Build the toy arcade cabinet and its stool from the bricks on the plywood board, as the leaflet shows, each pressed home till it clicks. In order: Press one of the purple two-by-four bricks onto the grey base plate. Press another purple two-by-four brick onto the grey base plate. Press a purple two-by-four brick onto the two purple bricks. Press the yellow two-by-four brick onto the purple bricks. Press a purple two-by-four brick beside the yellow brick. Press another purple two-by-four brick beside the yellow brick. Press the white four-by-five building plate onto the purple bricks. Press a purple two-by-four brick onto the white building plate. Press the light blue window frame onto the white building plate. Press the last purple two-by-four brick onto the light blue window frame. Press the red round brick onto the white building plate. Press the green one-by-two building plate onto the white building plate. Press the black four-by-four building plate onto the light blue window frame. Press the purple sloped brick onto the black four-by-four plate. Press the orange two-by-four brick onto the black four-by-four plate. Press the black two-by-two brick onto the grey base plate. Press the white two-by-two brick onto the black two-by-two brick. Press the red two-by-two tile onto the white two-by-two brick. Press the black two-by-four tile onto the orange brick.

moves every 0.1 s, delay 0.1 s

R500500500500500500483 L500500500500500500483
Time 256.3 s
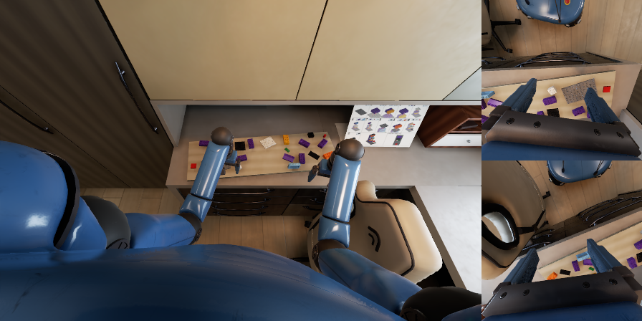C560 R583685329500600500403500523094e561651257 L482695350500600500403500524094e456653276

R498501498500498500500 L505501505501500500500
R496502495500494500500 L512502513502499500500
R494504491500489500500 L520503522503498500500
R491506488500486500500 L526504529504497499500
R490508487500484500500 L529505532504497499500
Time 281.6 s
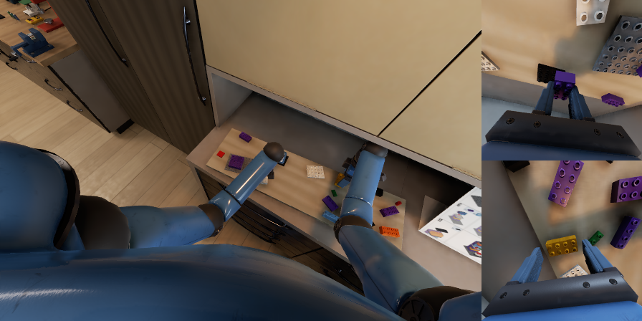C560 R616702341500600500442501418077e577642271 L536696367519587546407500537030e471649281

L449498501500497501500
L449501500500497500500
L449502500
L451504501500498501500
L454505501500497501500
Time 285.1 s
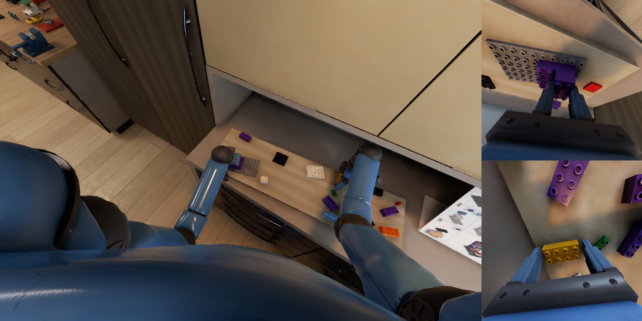C560 R616709341500600500445500416077e577642272 L489700368514587548404500528030e452655265

hold
hold
hold
hold
hold
hold
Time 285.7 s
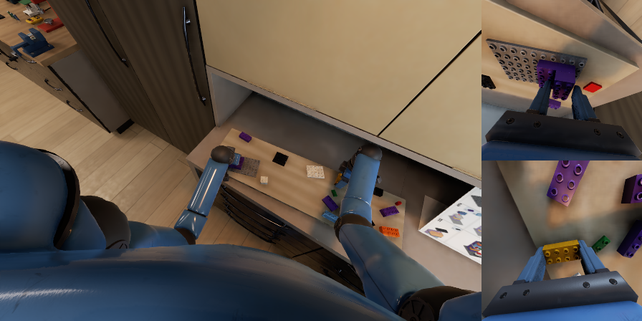C560 R616708341500600500445500416062e577642272 L489700368514587548404500528041e452655265

hold
R491492501500499500500 L501488505500501500536
R480485503 L502478514500503500500
R467487506500498500500 L505483530500507500500
R455493509500497500500 L505495544499511501500
R450496511500496500500 L497501551499513501500
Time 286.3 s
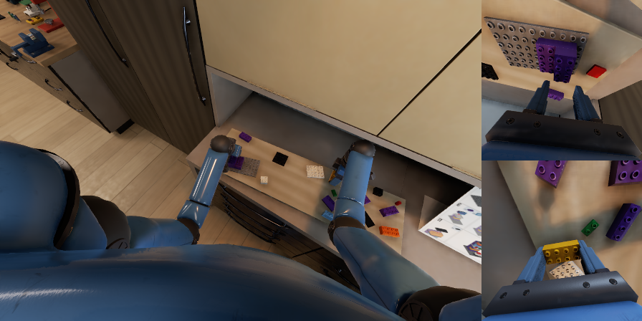C560 R605704343500600500448500415062e573644271 L491694378518587547407500536054e454654273

R449497510500496500500 L486502549500513500500
R449496510500496501500 L472502540500512499500
R450495509500497501500 L463503530501510499500
R450495508500497500500 L468506520501509500500
R450495509500496500500 L478509513501507500500
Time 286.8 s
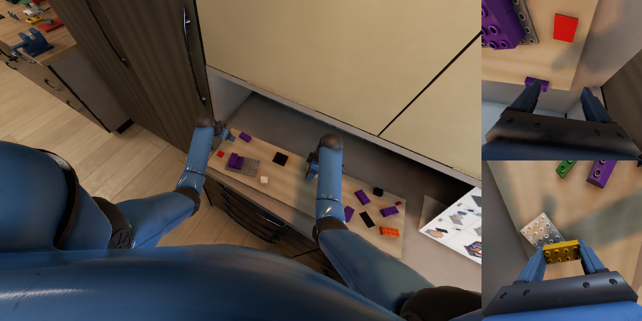C560 R574701349501600500454500411062e560646270 L478697400529587541418500557077e453646297

R450496510500496501500 L489507507
R450496510500497501500
R450496509500497501500
R450495509500496500500
R450495509500496500500
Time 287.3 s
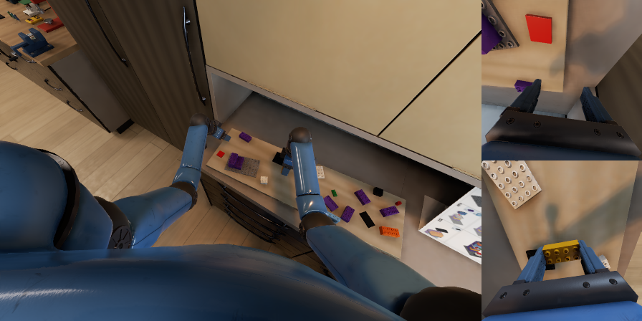C560 R546699355500600500460500408062e550644275 L474699402530586541419500559077e451645298

R450495510501497501500
R450495510501497501500
R450496509500496500500
R450496509500496500500
R451495510500497501500
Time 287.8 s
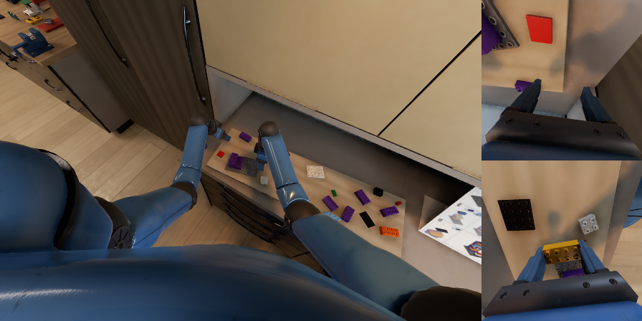C560 R519697360501600500467500406062e539638283 L475699402530586541419500559077e451645298

R453495509500497501500
R457496508500497500500
R467497506500497500500
R478497504
R490498502
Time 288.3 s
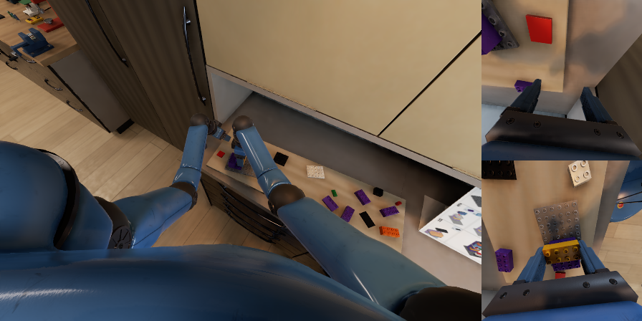C560 R499695364500600500471500404062e529628290 L475699402530586541419500559077e452645298

R497499500
hold
hold
R501503500
R501506500
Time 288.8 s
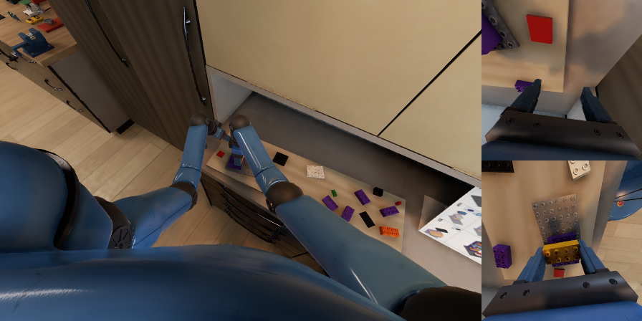C560 R498695364500600500471500404062e528628291 L475699402530586541419500559077e451645298

R500509500
R499510500
R499509500
R499507500
R500506500501499501500
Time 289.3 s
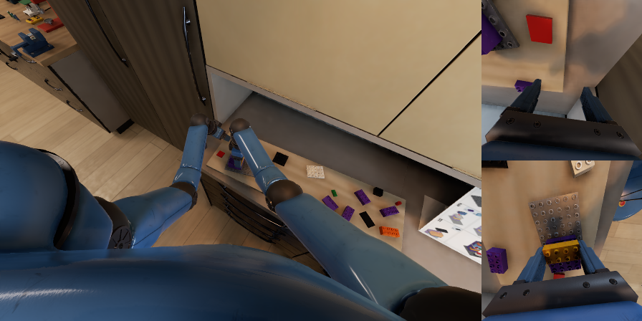C560 R497700364500600500471500404062e527626292 L475699402530586541419500559077e451645298

R500505499
R501506499500500500500
R501509498499500499500
R502514497
R503519496498500499500
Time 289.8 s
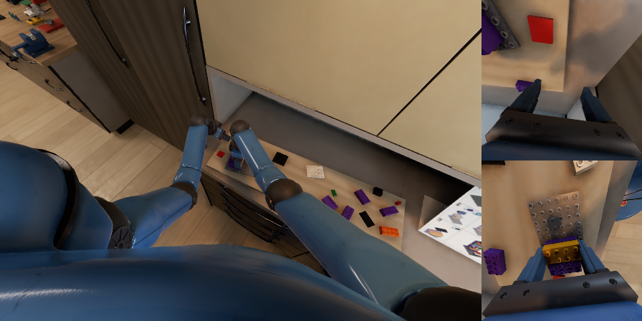C560 R497702365500600501472501404062e527626293 L475698403530586541419500559077e451645299

R503517496
hold
hold
R502508497499500500500
R500501499500500500511
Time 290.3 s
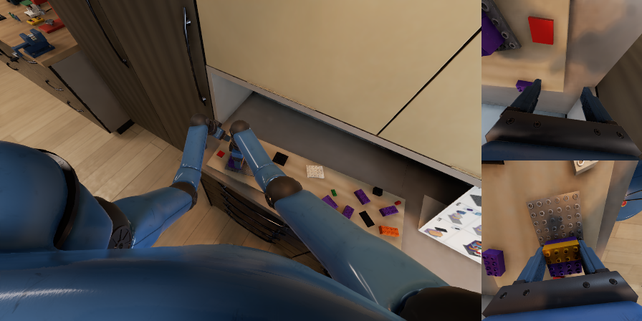C560 R497702365500600500472500404062e527625294 L475698402530586541419500559077e451645299

R500499500
hold
hold
R501497499500500500503 L501499500
R504488499 L511500502
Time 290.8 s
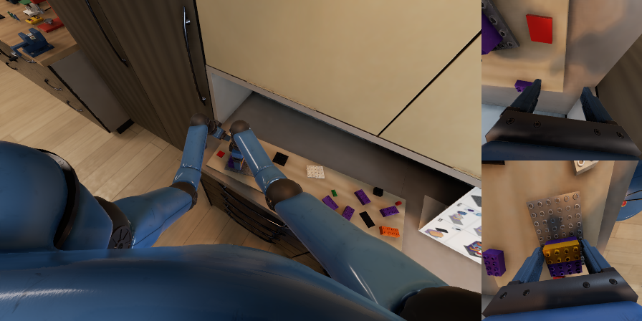C560 R498702364500600500472500404076e527626292 L475698402530586541419500559077e451645299

R510480499500502500500 L524501504
R526482499500504500500 L535502505
R542489499500506500500 L543502505
R550495498500507500500 L545501506500501500500
R551497497500508500500 L543501506
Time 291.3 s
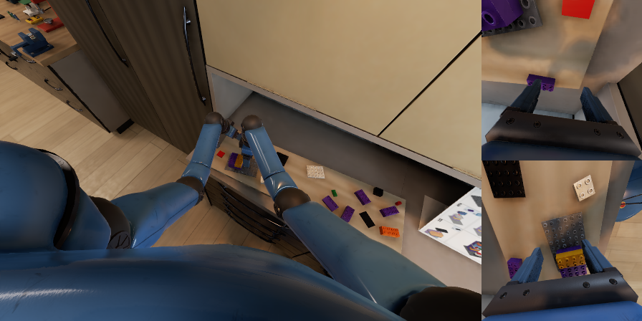C560 R511694364500600500465500406076e534632288 L492699405530586540420500559077e457642302

R549498497500507500500 L534501505
R546499498500506500500 L525500503
R537504499500505500500 L513500502500500500500
R525508499499505499500
R512506499
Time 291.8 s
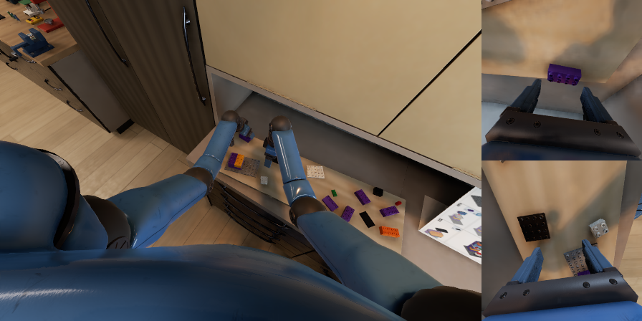C560 R536695363499600500453500412076e546638283 L505700407530587540420500560077e464637308

hold
R500500500501500500500
hold
hold
L500507499
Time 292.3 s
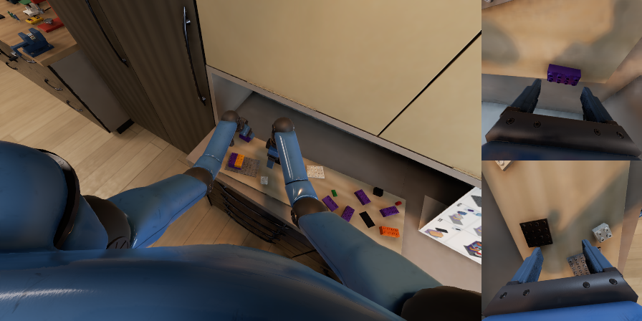C560 R537696363500600501453500412076e547638283 L505700407530587540420500560077e464637308

L500515499500501500500
L500516500
L500513501
L500507500
hold
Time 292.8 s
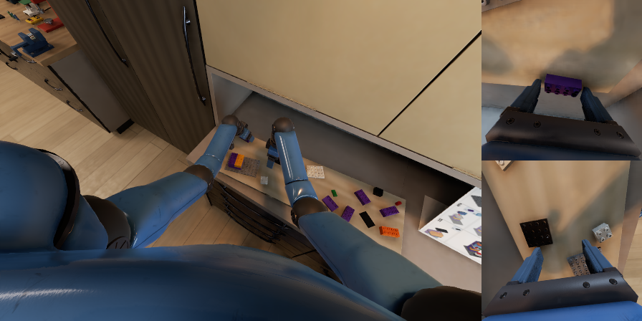C560 R537696363500600500453500412076e547638283 L505707407530587540420500561077e465636309

hold
L500500499500500500474
hold
hold
hold
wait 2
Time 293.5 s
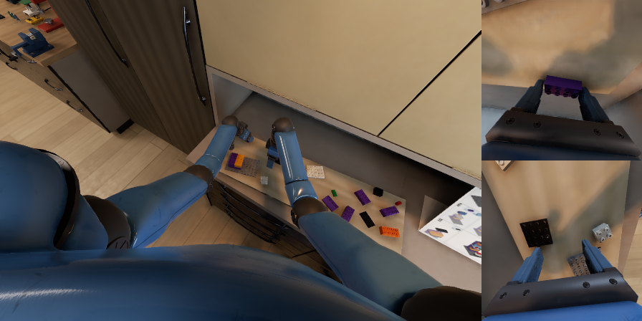C560 R537696363500600500453500412076e547638283 L505707406530587540420500561063e465636309

hold
hold
R510500493500502500500 L498490494500498500500
R522500485500504500500 L496481486500496500500
R533501477500506500500 L492479472500492501500
R540501472500507500500 L489480460499489501500
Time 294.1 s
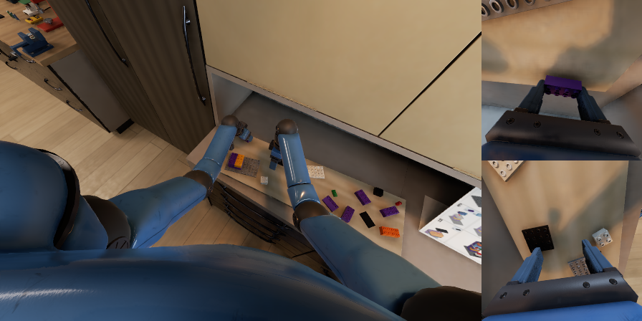C560 R541696359500600500450500413076e549641279 L505703403529587541419500558062e464640304

R544502469500508500500 L487482455500487500500
R544502469500508500500 L487483455500487500500
R544502470499508500500 L486485456500488500500
R544502471499508499500 L487487459500489500500
R545502470500508499500 L490494468500491500500
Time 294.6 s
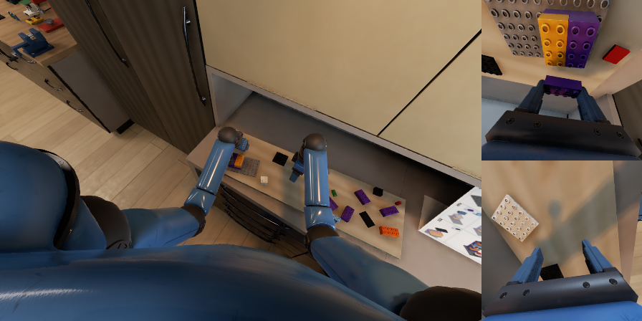C560 R567697342499600500437500422076e558650262 L497692378518587547407500537062e456653275

R545502469500508500500 L494501479500493500500
R544502470499508500500 L497503490500496500500
R544503470499508499500
R544503470500509499500
R544502471500508500500 L500500500
